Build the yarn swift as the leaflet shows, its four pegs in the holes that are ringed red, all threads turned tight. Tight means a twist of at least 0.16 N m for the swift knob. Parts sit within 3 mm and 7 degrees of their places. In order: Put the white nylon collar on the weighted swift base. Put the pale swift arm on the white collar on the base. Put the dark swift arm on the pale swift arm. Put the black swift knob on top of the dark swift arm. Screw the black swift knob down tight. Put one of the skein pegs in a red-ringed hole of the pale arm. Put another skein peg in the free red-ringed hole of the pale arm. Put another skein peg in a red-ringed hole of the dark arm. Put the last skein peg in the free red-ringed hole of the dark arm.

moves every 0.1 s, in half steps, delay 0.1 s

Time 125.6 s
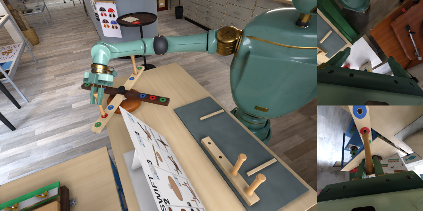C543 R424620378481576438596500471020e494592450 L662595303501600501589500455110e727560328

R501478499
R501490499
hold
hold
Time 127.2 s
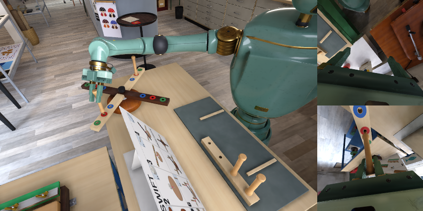C543 R424617378482578441596500471020e494591448 L662595303501600501589500455110e727560328

R501510501
R501508501
R501508501
R501508501
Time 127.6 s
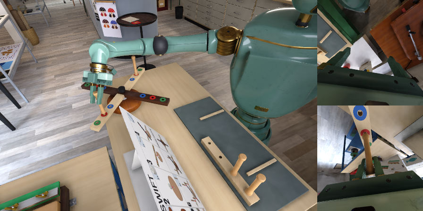C543 R424619378482579441596500471020e494592448 L662595303501600501589500455110e727560328

R500508503
R499510501
R500510500
R501506501
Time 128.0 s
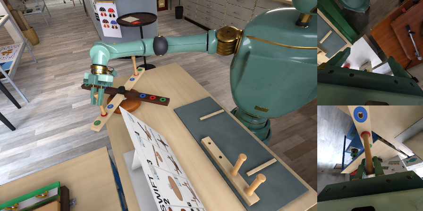C543 R424622378482579441596500471020e494592448 L662595303501600501589500455110e727560328

R501502501
hold
hold
hold
R500498500500500500516
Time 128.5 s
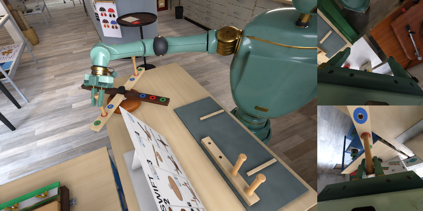C543 R424622378482579441596500471020e494592449 L662595303501600501589500455110e727560328

hold
hold
R501500501
R501484501
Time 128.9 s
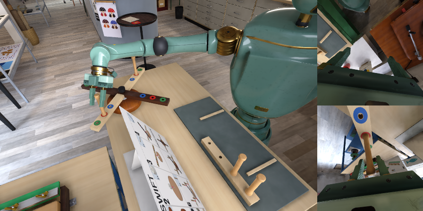C543 R424622378482579441596500471036e494593448 L662595303501600501589500455110e727560328

R500454503
R504426498500498500500
R513410495500496500500
R535414489501492501510
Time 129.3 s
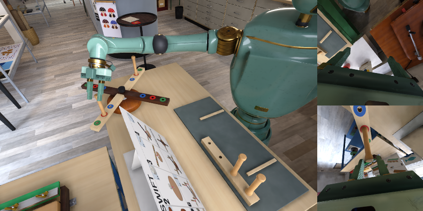C543 R425609378483579441596500472036e493588446 L662595303501600501589500455110e727560328

R564430480503488500500
R588448472504484498500
R599462463504482498500
R602474460504480498500
